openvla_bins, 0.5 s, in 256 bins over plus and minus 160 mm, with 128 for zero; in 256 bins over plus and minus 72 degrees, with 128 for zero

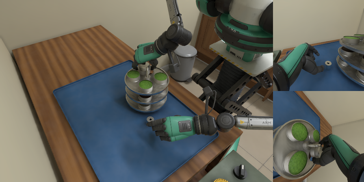R 30 -94 740, 1 33 95, -100 1 1, 31, tips 15 14 124, 15 76 125, 6 44 71, -10 40 63, -21 39 57. L 68 116 642, -57 17 81, 82 -1 58, 26, tips 15 -18 124, 15 -75 125, 7 -43 74, -10 -40 66, -22 -39 60. Camera 1410, -1 -72 -69

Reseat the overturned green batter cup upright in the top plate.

128 120 120 128 128 128 42 128 129 128 128 127 128 128 128 125 128 128 125 128 129 126 128 128 128 128 128 128 69 128 128 128 128 128 128 128 128 128 128 128 128 128 128 128
